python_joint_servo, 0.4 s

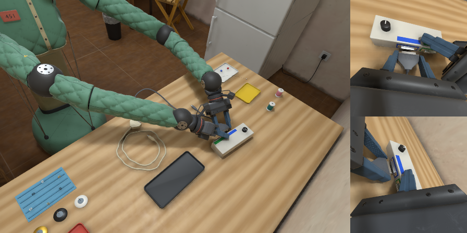R joints 79 -18 -102 32 -107 8 -34, 1034 456 53, 62 69 -36, 63 -17 76, 0. L joints 42 48 -34 83 54 -52 -169, 989 495 27, 74 -16 -66, -14 -99 8, 53. Torso joints 581. Camera 1287 -70 826, -46 42 -78, 60 80 7
right.servo_j([1.384, -0.307, -1.784, 0.566, -1.875, 0.141, -0.596])
right.gripper.move(0.000)
left.servo_j([0.740, 0.839, -0.586, 1.442, 0.937, -0.908, -2.945])
left.gripper.move(0.053)
torso.move(0.581)

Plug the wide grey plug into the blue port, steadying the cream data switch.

right.servo_j([1.378, -0.311, -1.801, 0.563, -1.780, 0.183, -0.671])
left.servo_j([0.758, 0.827, -0.591, 1.414, 0.945, -0.908, -2.965])
left.gripper.move(0.042)
torso.move(0.580)
